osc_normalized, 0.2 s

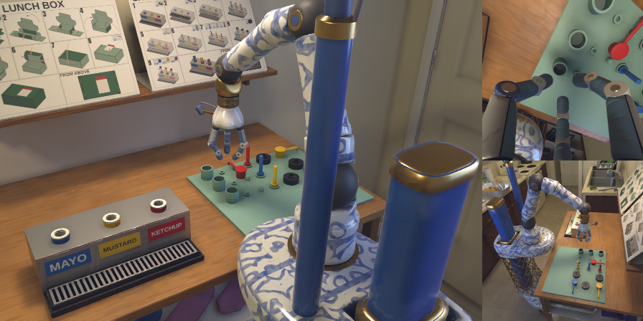R 481 -5 160, 0 1 -100, -1 -100 -1, 31, tips 0 -24 147, 21 12 146, -20 12 147. Base. Camera -550 630 790, 73 -49 -47, -54 -84 2

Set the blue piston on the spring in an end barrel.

[0.092, -0.265, -0.023, -0.004, -0.001, 0.029, 0.55, 0.000, 0.000, 0.000, 0.000, 0.000, 0.000, 0.000, 0.000, 0.000, 0.000, 0.000, 0.000]
